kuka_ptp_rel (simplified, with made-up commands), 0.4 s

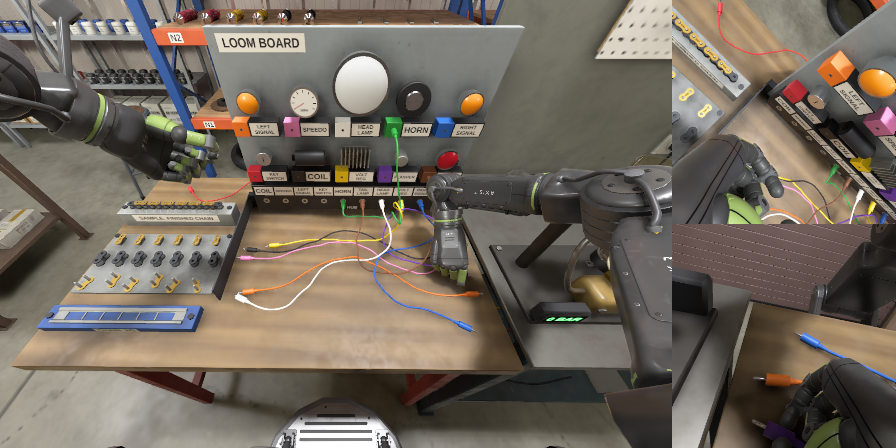R joints 92 31 -126 68 -59 99 53, 423 -306 -1, -10 -37 -92, -96 28 0, 1, tips 17 34 106, 18 57 108, 7 44 66, -10 42 58, -22 41 53. L joints 100 70 -72 118 -80 72 -52, 454 186 317, 19 -89 -42, -54 -45 71, 10, tips 18 -29 106, 17 -65 108, 7 -44 74, -10 -40 66, -22 -39 59. Torso joints 424. Base. Head 0 47. Camera 103 1 532, 68 0 -73, 0 -100 0

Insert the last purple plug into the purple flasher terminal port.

R: GRIP(8.4)
R: SET_thumb({thumb_x 0.0, thumb_y -7.3, thumb_z 1.5})
R: SET_index({index_x -0.3, index_y 5.9, index_z 1.4})
L: GRIP(10.6)
